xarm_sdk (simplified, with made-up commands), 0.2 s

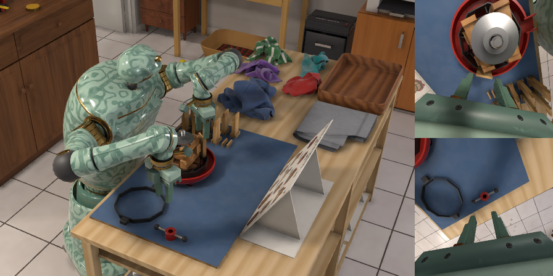R 536 -371 191, 0 1 -100, 95 -30 0, 34. L 455 29 160, 0 1 -100, -81 58 1, 47. Base. Camera 1235 -1454 1297, -37 73 -57, 89 46 1
right.set_servo_cartesian([536.1, -371.1, 191.1, -179.9, -0.5, 72.6])
right.set_gripper_position(263)
left.set_servo_cartesian([455.0, 29.3, 159.8, 179.6, 0.6, -125.7])
left.set_gripper_position(366)
base.move(0.0, 0.0, 0.0)

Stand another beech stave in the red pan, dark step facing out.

right.set_servo_cartesian([536.3, -371.0, 190.9, -179.9, -0.5, 72.6])
left.set_servo_cartesian([455.8, 29.1, 177.2, 179.5, 0.5, -125.7])
base.move(0.2, 0.0, 0.0)
